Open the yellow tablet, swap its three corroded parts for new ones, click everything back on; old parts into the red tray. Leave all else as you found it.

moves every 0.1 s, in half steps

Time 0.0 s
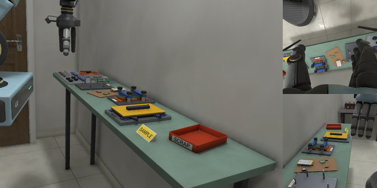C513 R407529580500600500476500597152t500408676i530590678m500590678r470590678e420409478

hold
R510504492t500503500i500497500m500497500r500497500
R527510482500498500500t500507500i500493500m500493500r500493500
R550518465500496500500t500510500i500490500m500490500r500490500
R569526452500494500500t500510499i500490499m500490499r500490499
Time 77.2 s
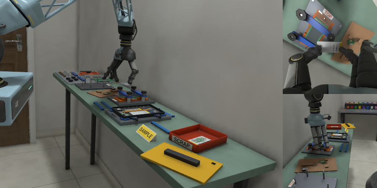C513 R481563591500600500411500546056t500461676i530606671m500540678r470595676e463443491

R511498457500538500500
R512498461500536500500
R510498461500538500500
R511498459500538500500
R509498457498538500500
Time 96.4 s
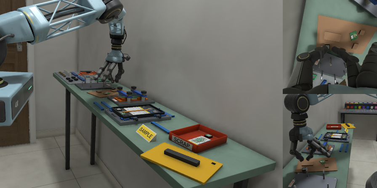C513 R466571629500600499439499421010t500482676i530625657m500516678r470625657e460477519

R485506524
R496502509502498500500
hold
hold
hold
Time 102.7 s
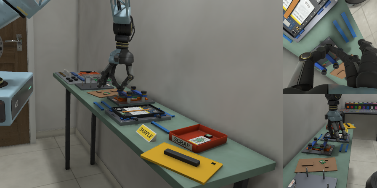C513 R479564552500600501403500526000t500487676i530595676m500509678r470595676e463425462

R520512416498538500500
R520512412500538500500
R518512412500538500500
R520512412498538500500
R520512414498538500500
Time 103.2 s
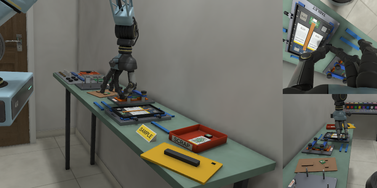C513 R484568529500600500419500558000t500487676i530595676m500509678r470595676e458418452

R520512412500538500500
R522512411500538500500
R519512418500538500500
R518514424498536500500
R513516436498528500500
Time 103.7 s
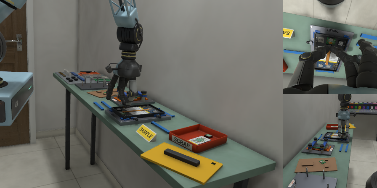C513 R489571509500600501441500581000t500487676i530595676m500509678r470595676e453413443

R510516453500520500500
R506510472
hold
hold
hold
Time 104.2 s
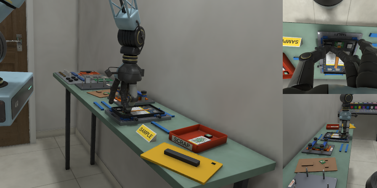C513 R490574500500600501451500587000t500487676i530595676m500509678r470595676e453412441

hold
hold
hold
R500508500
R500518500
R500520500
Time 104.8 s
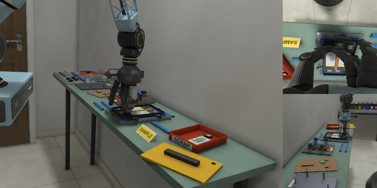C513 R490575500500600500451500587000t500487676i530595676m500509678r470595676e454413442

R500516500
R500516500
R500518500
R500514500
hold
hold
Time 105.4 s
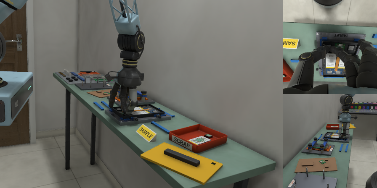C513 R490578501500600501451499587000t500487676i530595676m500509678r470595676e456415443

R500508500t500517492i500502499m500474486r500502499
R500502500t500508496i500513493m500486493r500513493
Rt500499499i500522487m500501498r500523487
R498500500t500496500i500523485m500506500r500523485
R498490500t500495500i500517487m500507500r500515488
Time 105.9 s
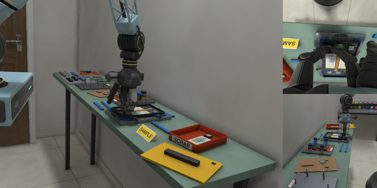C513 R490578501500600501451499587001t500486675i530615664m500510677r470617664e456415443

R500478500t500495501r500506495
R500472498t500498500i500505496m500502500r500503497
R500474500r500505496
R500484500r500504496
hold
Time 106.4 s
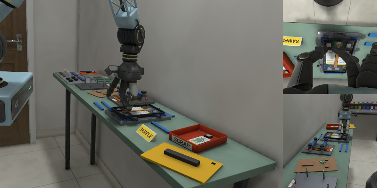C513 R490572501500600500451500587010t500482675i530625656m500516678r470623658e452412441

Rr500502498
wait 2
Rt500496502m500503502
Rt500479507m500521506
Rt500457508m500548506
Rt500439501m500563499
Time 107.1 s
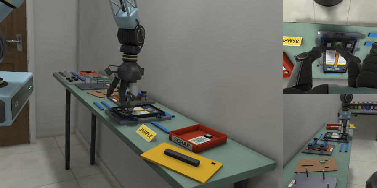C513 R490572501500600500451500587051t500464682i530625656m500538684r470624657e452412441

Rt500445495m500552494
Rt500465493m500530493
Rt500481494
hold
hold
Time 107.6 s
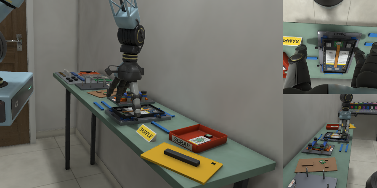C513 R490572501500600500451500587152t500410678i530625656m500590678r470624657e452412441

R502500502t500502499m500497500
R505500503t500506499m500493500
R505500505t500509499m500491500
R508500507t500509499m500490500
R510500510t500509499m500490499
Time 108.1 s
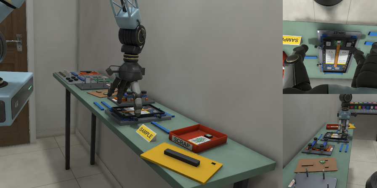C513 R491572501500600500451500587141t500416676i530625656m500581679r470624657e453412442

R513500512t500508499m500490499
R513500513t500507500m500490500
R514500515t500506500m500490500
R518502518t500507500m500490500
R519502520t500508500m500489500
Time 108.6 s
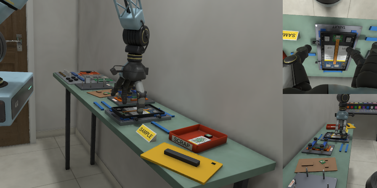C513 R495573506500600500451500587111t500429676i530625656m500563678r470624657e456415443

R521502522t500508500m500489500
R521500522t500508500m500489500
R521500522t500508500m500489498
R521502520t500509500m500489493
R521502522t500509500m500489488
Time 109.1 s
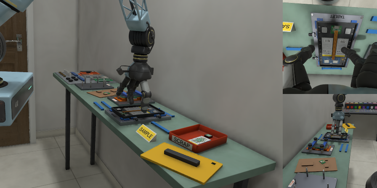C513 R500573511500600500451500587085t500438676i530625656m500547677r470624657e460418446

R521500522t500509500m500490485
R521500522t500509499m500490489
R519502522t500509495m500490495
R521502522t500510490m500490498
R521502520t500511486m500489500
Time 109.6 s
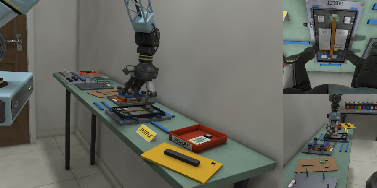C513 R507573517500600500451500587050t500454672i530625656m500528660r470624657e464422449

R521500520t500510486m500490500
R519502520t500510491m500495500
R517504521t500508496m500496500
R514506517t500507500
R511508512t500506501
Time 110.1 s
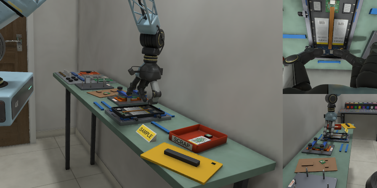C513 R512574523500600500451500587026t500469657i530625656m500518660r470624657e468425452

R508512507t500506501
R505514505t500506500
R505510503t500506500
R502506502t500505500
R502504500t500501499i500499501m500498499e506506499
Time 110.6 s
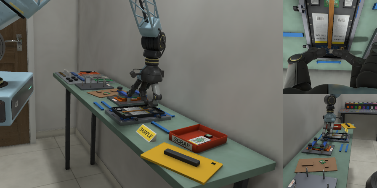C513 R513577524500600500451500587017t500477659i530625656m500518660r470624657e470428453

R500504500t500504497i500495504m500492496r500496504e506504499
Rt500500499i500499500m500500499r500501500e504502499
Rt500502500i500501499m500503501
Rt500501501
Rm500502501
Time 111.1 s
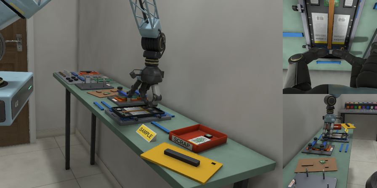C513 R513578524500600500451500587014t500480658i530625657m500518660r470624658e470428453

hold
hold
R500512500
R502524500498500500500
R502526500
R500520500
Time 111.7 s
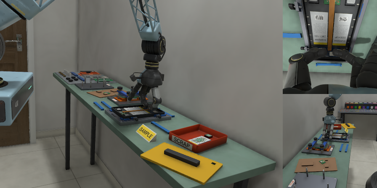C513 R513581524500600500451500587014t500480658i530625657m500518660r470624658e472430455

R500510500
R500504500
hold
Rt500502500m500499500r500501499
Rt500505500m500495500
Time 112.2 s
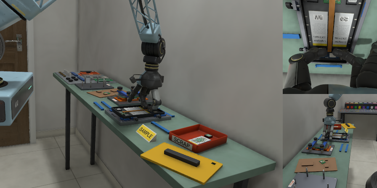C513 R513583524500600500451500587013t500480658i530625657m500517660r470624658e473431455

Rt500505500
Rt500504500m500495500
Rt500504500m500495500
Rm500495500
Rt500499500m500499500
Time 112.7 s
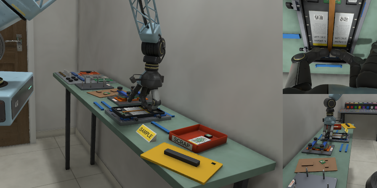C513 R513583524500600500451500587003t500485658i530625657m500511660r470623658e473431455

Rt500505496i500497503m500491494r500499500
Rt500511492i500493506m500482487r500496503
Rt500516489i500493506m500475482r500493505
Ri500492506r500494505
Rt500517489i500492506m500474482r500496503
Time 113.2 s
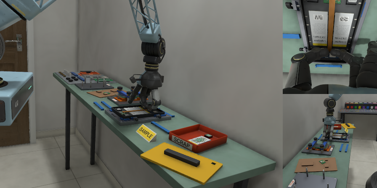C513 R513583524500600500451500587002t500485658i530617663m500511660r470612668e473431455

Ri500492506r500498501
R500498500502500498500i500492505r500498501
R500498500503500495500i500492505
R500496500505500493500i500492505
R500494500506500490500i500492505m500474481r500504498
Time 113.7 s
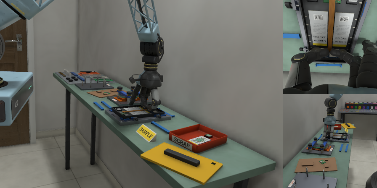C513 R513582524503600501451500587002t500486658i530605672m500511660r470604673e471429455

R500494498506500489500
R500496498508500488500
R500496498507500486500
R498494498509500486500r500499501
R498494498509500486500
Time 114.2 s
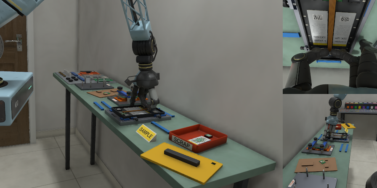C513 R513581524515598508451500587002t500486658i530599675m500511660r470608670e463423457

R498494498507500486500
R500494498507500484500i500500499r500501499
R500494498507502484500
R500492498507500486500i500499500r500500499
R500494498507500486500i500496502r500497502e450486542
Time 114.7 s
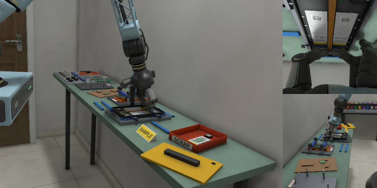C513 R513580524529595516451500587002t500486658i530598675m500511661r470607671e451418466

R498498498506500489500r500494503
R498500500504500491500
R500500500503500493500
R500494500503500493500r500496502
R498498498503500493500
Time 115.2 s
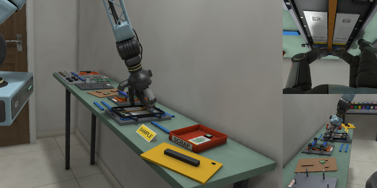C513 R512579523536591520451500587002t500486658i530595677m500511661r470600674e438416479

R498502498503502493500r500496502
R498500498503502493500
R498494500504500491500
R496494499506500490500
R498494500506500489500r500498500
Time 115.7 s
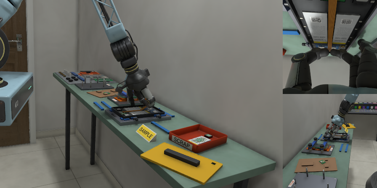C513 R512578523543587524451500587002t500486659i530595677m500511661r470597676e423419495

R498494500507500486500
R496492501507500484500
R498492502507500484500
R498494502509500486500
R496496501509500486500
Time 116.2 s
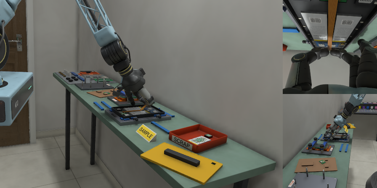C513 R511577523553580530451500587002t500485659i530595677m500511661r470595676e408427510

R496498501507500484500
R496498501507500484500
R496498501509500484500
R496498499509500486500
R496498499507500486500
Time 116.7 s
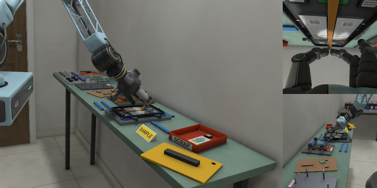C513 R511575522564568536451500587002t500485659i530595677m500511660r470595676e398437521

R496498501506500489500
R496498501506500490500
hold
R501498504502500498500
hold
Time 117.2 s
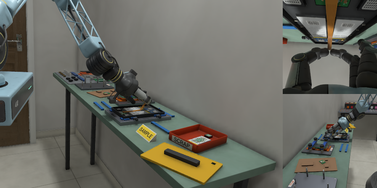C513 R510574522569561539451500587002t500485659i530595677m500510660r470595676e394443526

hold
Rt500519486m500480488
Rt500519486m500483493
hold
hold
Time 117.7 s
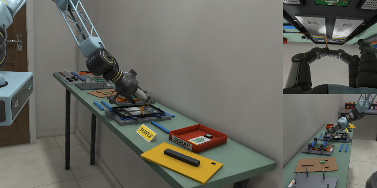C513 R510574522569561538451500587000t500485660i530595677m500504655r470595676e394443526

R502502500494500510500t500515490m500488496
R504502501488500521500t500505497m500496499
R506500501486500528500t500500499m500500499
R506500501484500530500t500500499m500501499
R504498501485500526500t500499499
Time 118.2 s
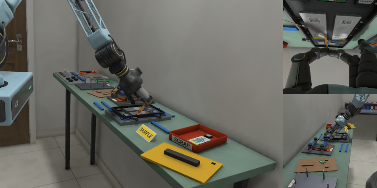C513 R511575523557576532451500587000t500484661i530595677m500505655r470595676e404429513

R504498501488500519500m500501500e547454436
R502500500491500516500t500496499i500502499m500503500r500502499
R502502502493502516500t500493498i500512493m500510502r500512494
R504500499493502514500t500495498i500517491m500510503r500520489
R502500500494500511500t500499499i500517490m500508504r500517490
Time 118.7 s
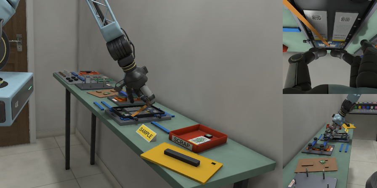C513 R512575523546585525452500588011t500478659i530605671m500513657r470606670e417419497

R500502500496500509500i500516489r500514490
R500502498497500507500i500512490m500502502r500511491
R500500500497500507500t500501500i500509492r500509493
R500498502m500501501
R503502497497500505500i500503498
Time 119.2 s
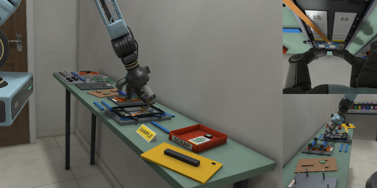C513 R512575523541589522452500588014t500479658i530622659m500517660r470623658e426415486

R498508498497498507500i500502499
R500506498497500507500
R500500498497500507500
R500494502
R504496501499500504500
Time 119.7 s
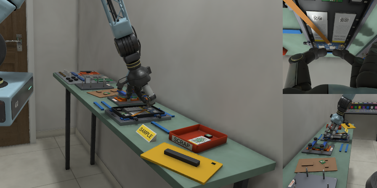C513 R512576523537591520452501587014t500480658i530625657m500517660r470624657e438414473

R502500502499500504500
R502502500497500505500e542504458
R500500498497500505500
R502498498497500507500
R500500502496500511500
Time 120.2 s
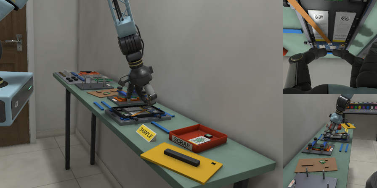C513 R512575523534593518452501588014t500480658i530625657m500517660r470624657e448415463

R502502502493500516500e555518453
R504502501491500516500
R503502503491500516500e541520473
R505504503488500521500
R505504503486500530500
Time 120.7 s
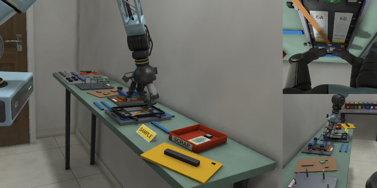C513 R513576524519598509451501587014t500480658i530625657m500517660r470624657e460420454

R507504503484500530500
R507504503486500528500
R503502503492500518500
hold
hold
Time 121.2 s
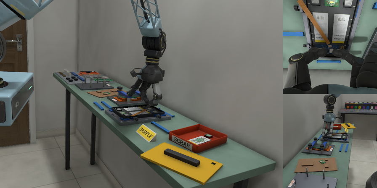C513 R514576524500600500451500587014t500480658i530625657m500517660r470624657e472429450

hold
R500506500
R500508500
R498506500
hold
